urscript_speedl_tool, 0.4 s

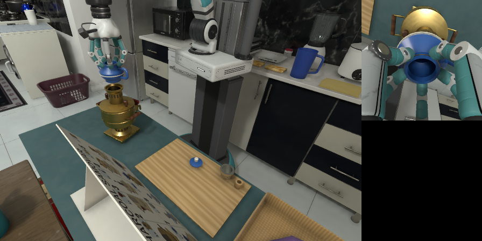R -254 239 702, 0 100 0, -31 0 95, 45, tips 0 -30 146, 29 -10 146, 18 25 146, -18 25 146, -29 -9 146. Base. Camera 1341, 2 57 82, 100 -3 0

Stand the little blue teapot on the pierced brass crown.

speedl(in_tool([0.007, 0.016, 0.045, 0.00, 0.01, 0.17]), a=5)
rq_move(207)
set_thumb([0.000, 0.000, 0.000])
set_index([0.003, 0.002, 0.000])
set_middle([0.000, 0.000, 0.000])
set_ring([0.000, 0.000, 0.000])
set_little([0.000, 0.000, 0.000])
set_base([0.000, 0.000, 0.000])
